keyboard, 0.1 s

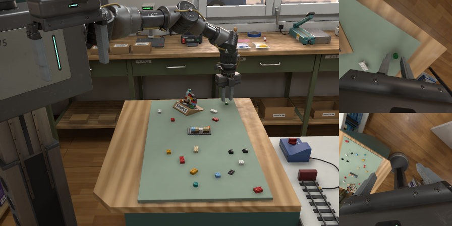R -178 183 556, 0 100 0, -70 0 -72, 110. L 251 640 1367, 0 100 -1, 96 0 28, 28. Base. Camera 1545, -2 46 89, 100 3 0

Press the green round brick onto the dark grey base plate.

L> f2
